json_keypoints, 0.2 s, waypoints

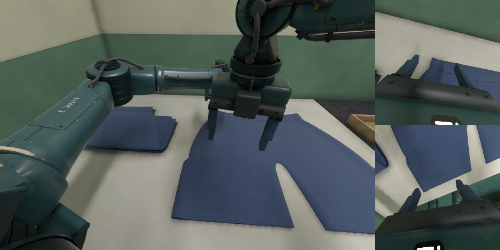R 363 52 995, 0 -1 -100, 14 -99 1, 88. L 685 176 902, 69 28 -67, 37 -93 -1, 88. Base. Head 26 37. Camera 107 38 1206, 72 35 -60, 43 -90 0
{"right": {"points": [362.8, 53.1, 1114.5, 355.3, 106.0, 994.2, 370.3, -1.1, 994.8]}, "left": {"points": [603.0, 142.0, 982.7, 705.2, 125.4, 901.6, 665.7, 225.6, 902.8]}, "base": [0.0, 0.0, 0.000], "head": [0.450, 0.648]}

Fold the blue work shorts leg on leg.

{"right": {"points": [345.5, 68.1, 1084.5, 335.8, 118.0, 964.2, 355.4, 16.8, 964.8]}, "left": {"points": [607.9, 143.5, 971.7, 709.3, 128.6, 890.6, 671.4, 225.0, 891.7]}, "base": [0.0, -0.2, 0.000], "head": [0.448, 0.650]}
